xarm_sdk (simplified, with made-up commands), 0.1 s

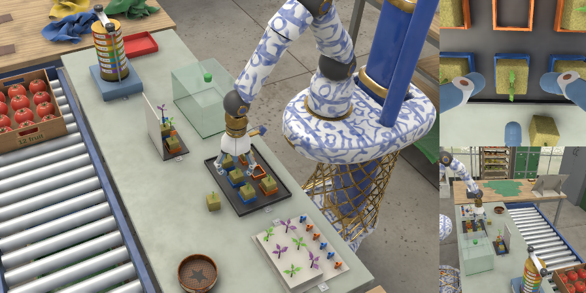R 441 66 77, -1 1 -100, 48 88 0, 59, tips 0 -38 146, 33 19 147, -32 19 146. Base. Camera 909 907 1105, -32 -64 -70, -90 44 0
arm.set_servo_cartesian([441.4, 66.3, 77.1, 179.9, -0.4, 151.5])
arm.set_gripper_position(356)
arm.move_thumb(0.0, -38.0, 146.4)
arm.move_index(32.6, 19.0, 146.7)
arm.move_middle(-32.2, 19.1, 146.1)
base.move(0.0, 0.0, 0.0)

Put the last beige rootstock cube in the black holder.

arm.set_servo_cartesian([457.6, 74.8, 97.0, 179.9, -0.4, 159.5])
arm.set_gripper_position(368)
arm.move_thumb(0.0, -38.8, 146.3)
arm.move_index(33.5, 19.7, 146.6)
arm.move_middle(-33.2, 19.8, 146.1)
